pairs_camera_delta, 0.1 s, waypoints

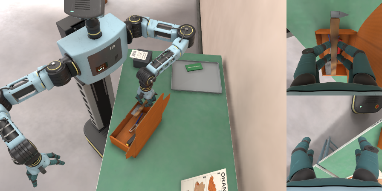R -413 320 971, 0 57 82, 73 -57 39, 112, tips 19 -66 131, 19 66 131, -19 66 131, -19 -66 131. L 15 34 1242, 2 56 83, 83 45 -32, 12, tips 19 14 131, 19 -14 131, -19 -15 131, -19 13 130. Base. Camera 1220, 0 -57 -82

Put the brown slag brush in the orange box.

R: position x=+0 y=-1 z=+0 rotation rx=-0.2 ry=-0.1 rz=+0.2 thumb thumb_x=+0 thumb_y=+0 thumb_z=+0 middle middle_x=+0 middle_y=-1 middle_z=+0 ring ring_x=+0 ring_y=+1 ring_z=+0 | L: position x=-50 y=+67 z=-9 rotation rx=-0.3 ry=-0.9 rz=-0.1 grip=-12 thumb thumb_x=+0 thumb_y=-15 thumb_z=-6 index index_x=+0 index_y=+23 index_z=-12 middle middle_x=+0 middle_y=+24 middle_z=-12 ring ring_x=+0 ring_y=-22 ring_z=-11 | base forward=+0 left=+0 turn_left=+0.0
